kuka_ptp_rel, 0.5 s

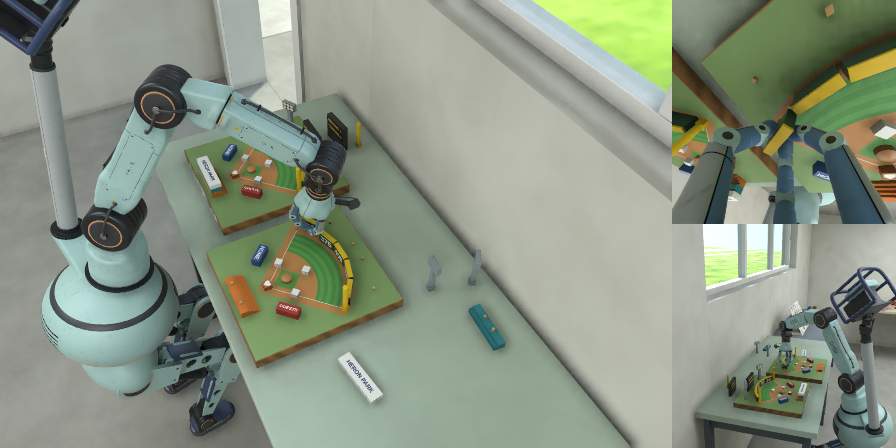R joints 46 14 95 19 76 106, 336 -269 69, -3 27 -96, -94 -34 -7, 8, tips 0 -17 147, 6 6 145, -7 6 144. Torso joints 109. Base. Camera -220 -1094 1154, 41 53 -74, 78 -62 -1

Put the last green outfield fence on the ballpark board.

PTP_REL {A1 -0.11, A2 0.38, A3 0.42, A4 0.08, A5 -0.78, A6 -0.17}
GRIP(0.0)
